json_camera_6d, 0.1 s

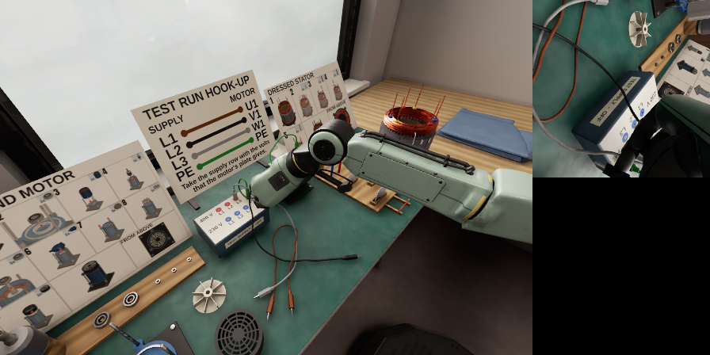R 10 34 657, -12 4 99, -78 61 -11, 0, tips 23 42 129, 25 66 131, 8 54 76, -14 51 68. Camera 1362, -7 -76 -65
{"arm": {"position": [0.010, 0.034, 0.657], "rotation": [0.613, 0.789, 0.044, -0.782, 0.613, -0.113], "gripper": 0.000, "thumb": [0.023, 0.042, 0.129], "index": [0.025, 0.066, 0.131], "middle": [0.008, 0.054, 0.076], "ring": [-0.014, 0.051, 0.068]}}

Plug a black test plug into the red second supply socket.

{"arm": {"position": [-0.024, 0.036, 0.650], "rotation": [0.506, 0.855, 0.115, -0.855, 0.515, -0.069], "gripper": 0.000, "thumb": [0.023, 0.048, 0.126], "index": [0.026, 0.059, 0.128], "middle": [0.008, 0.054, 0.076], "ring": [-0.014, 0.051, 0.067]}}
